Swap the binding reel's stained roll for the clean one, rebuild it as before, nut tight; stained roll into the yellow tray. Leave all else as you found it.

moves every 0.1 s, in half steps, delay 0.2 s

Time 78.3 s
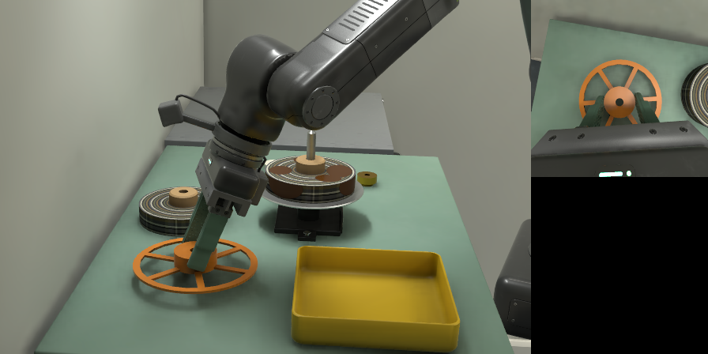C520 R480605462463593492481501598050e569490484

R504502502500500500500
hold
hold
R500498500500500500500
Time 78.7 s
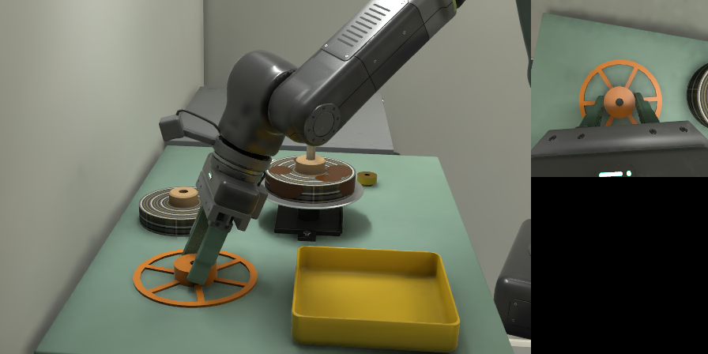C520 R480607462463592492481501598050e568490484

hold
hold
R502498502
R502498502500500500512
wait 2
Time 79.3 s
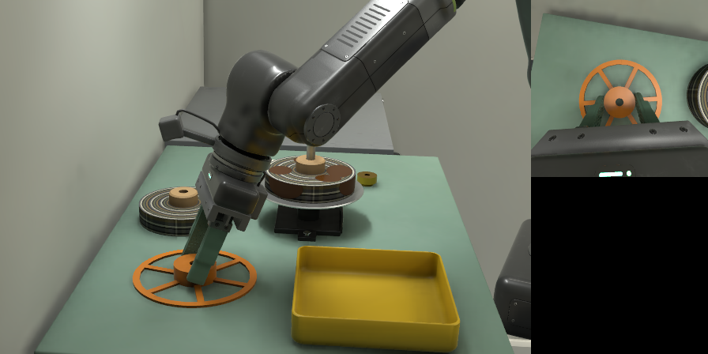C520 R480607462463592492481501598050e568490484

hold
hold
R502488502
R502474502
R502448502
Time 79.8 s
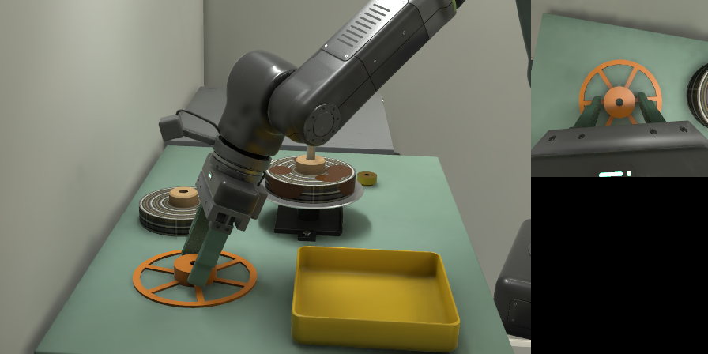C520 R480607462463592492481500598062e568490484

R502420500
R502404500
R504400502
R509402509
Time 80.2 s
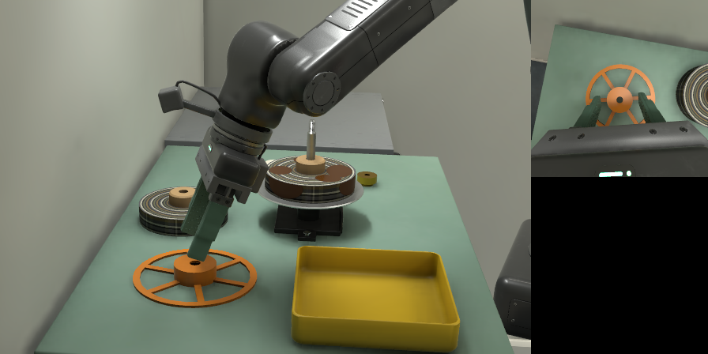C520 R480596462463592492481501598062e574486487

R516406518
R530420535500504500500
R541440550500510500500
R553462563500514500500
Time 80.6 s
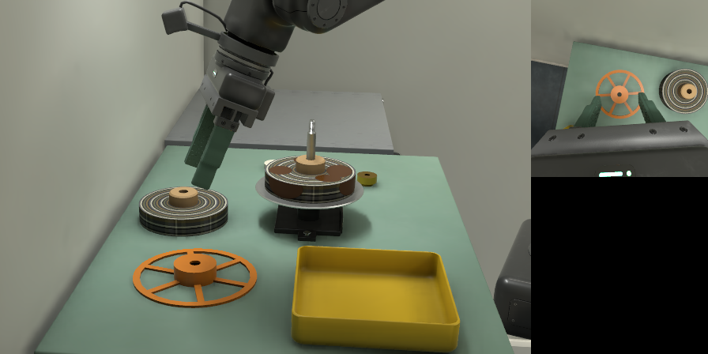C520 R483572465462592492481501598062e587479495

R562480574500516500500
R566490578500516500500
R566496578502514498500
R567500580502514498500
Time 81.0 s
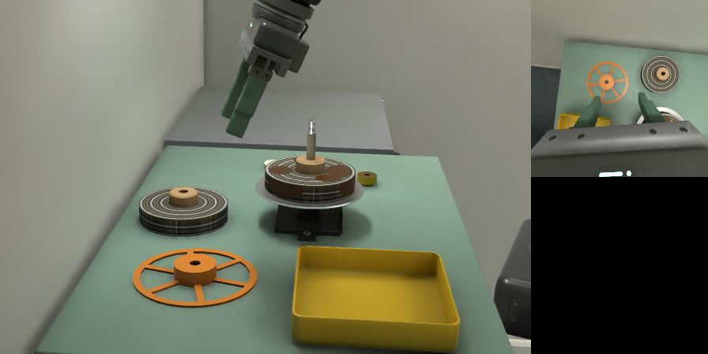C520 R495565479462592496492501600062e602474503

R565500580500514500500
R560504570500514500500
R551512561500512500500
R537526544502508500500
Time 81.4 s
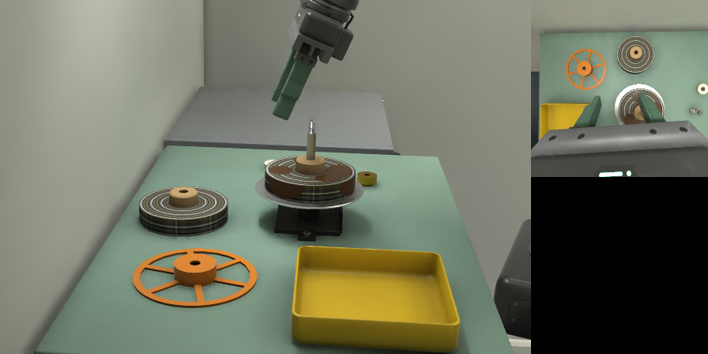C520 R508565494462592500501501600062e612472509

R523544528502504500500
R511556513
R504560504
R502558500
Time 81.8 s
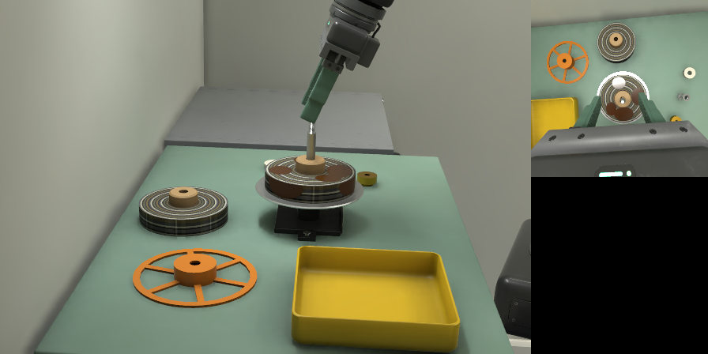C520 R516572505462592503508500600062e617472511

R500552500
R500542500
R500532502
R502518502
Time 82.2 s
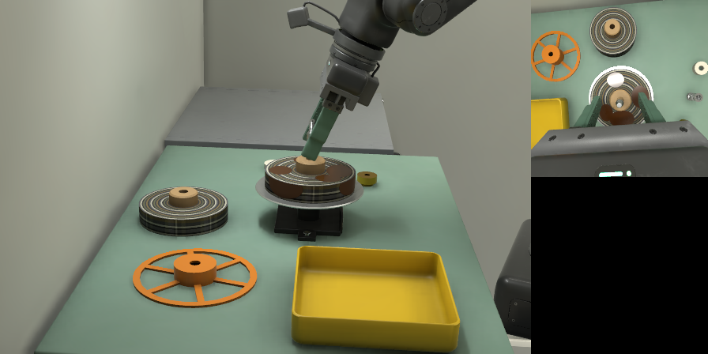C520 R517583505462592503508500600062e611472509

R502506500
hold
hold
R500498502500500500460
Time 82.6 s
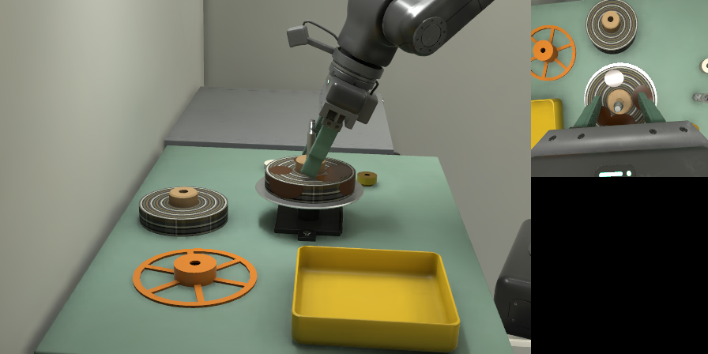C520 R517588505462592503508500600062e607473508

R500498502500500500460
R500500500500500500460
R500500500500500500460
R500500500500500500490
R500500500500500500490
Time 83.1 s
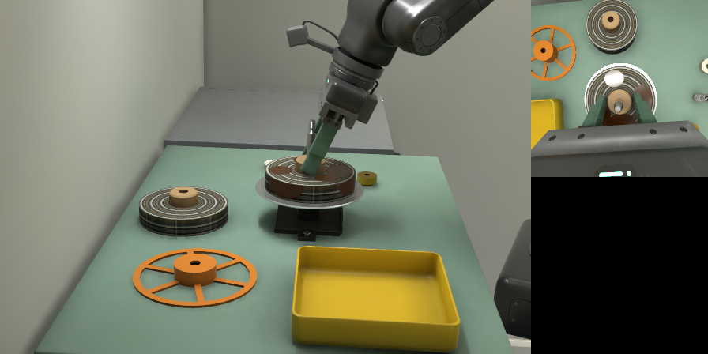C520 R517588505462592503508500600039e607473508

R500498500500500500490
R500480502
R500450502
R502422500
R502406500
